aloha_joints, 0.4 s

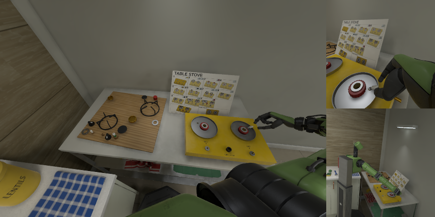R joints -41 82 36 73 112, 286 -650 958, 19 55 -81, 98 -18 10, 9, tips 15 30 124, 15 63 125, 6 44 74, -10 40 66. Torso joints 730. Base. Head -18 48. Camera 125 -25 1484, 64 -21 -74, -31 -95 0
[-0.723, 1.432, 0.631, 1.279, 1.952, 0.09, 0.015, 0.030, 0.124, 0.015, 0.063, 0.125, 0.006, 0.044, 0.074, -0.010, 0.040, 0.066, 0.730, 0.000, 0.000, 0.000, -0.315, 0.838]

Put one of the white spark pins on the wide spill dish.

[-0.725, 1.414, 0.697, 1.204, 1.936, 0.09, 0.015, 0.030, 0.124, 0.016, 0.064, 0.125, 0.006, 0.044, 0.074, -0.010, 0.040, 0.066, 0.729, 0.000, 0.000, 0.000, -0.315, 0.838]
